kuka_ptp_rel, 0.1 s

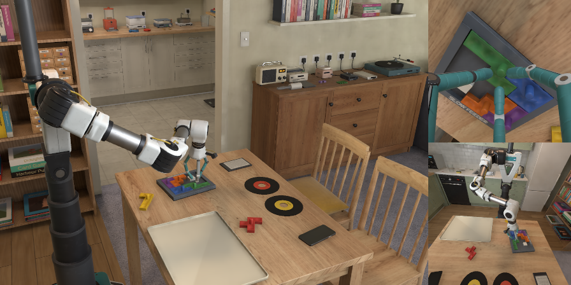R joints 57 17 -77 81 64 -74 -135, 603 58 824, 3 26 -96, -97 -24 -9, 23, tips 0 -18 199, 15 9 199, -15 8 199. Torso joints 457. Base. Camera -82 -1588 1802, 39 82 -41, 90 -43 0

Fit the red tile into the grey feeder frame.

PTP_REL {A1 -0.02, A2 2.55, A3 1.14, A4 1.92, A5 0.39, A6 -0.14, A7 0.81}
GRIP(26.7)
